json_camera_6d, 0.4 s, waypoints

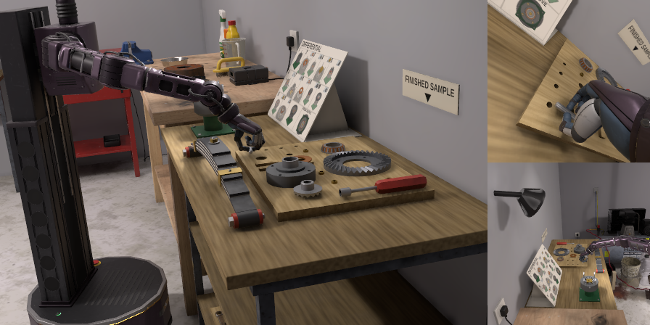R 21 -28 1663, 7 95 30, 100 -6 -4, 0, tips 15 30 90, 15 47 91, 6 37 59, -8 34 53, -17 33 48. Base. Camera 514, -7 -95 -31
{"arm": {"position": [0.021, -0.028, 1.663], "rotation": [0.024, -0.306, 0.952, 0.997, -0.060, -0.044], "gripper": 0.000, "thumb": [0.015, 0.030, 0.090], "index": [0.015, 0.047, 0.091], "middle": [0.006, 0.037, 0.059], "ring": [-0.008, 0.034, 0.053], "little": [-0.017, 0.033, 0.048]}, "base": [0.000, 0.000, 0.000]}

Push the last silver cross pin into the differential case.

{"arm": {"position": [0.011, -0.068, 1.671], "rotation": [0.006, -0.305, 0.952, 0.997, -0.066, -0.028], "gripper": 0.000, "thumb": [0.015, 0.036, 0.087], "index": [0.016, 0.042, 0.089], "middle": [0.006, 0.037, 0.056], "ring": [-0.008, 0.034, 0.050], "little": [-0.017, 0.033, 0.046]}, "base": [0.000, 0.000, 0.000]}
